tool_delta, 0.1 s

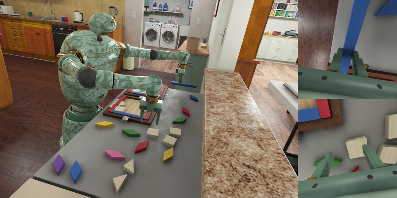R 47 525 838, -1 100 1, 98 2 -17, 70. L 290 509 1417, 2 100 0, -25 0 -97, 23. Base. Camera 592, 4 43 90, 100 -8 0

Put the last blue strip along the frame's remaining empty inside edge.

R485522511498499499500 L469536494500499500477 B500500500
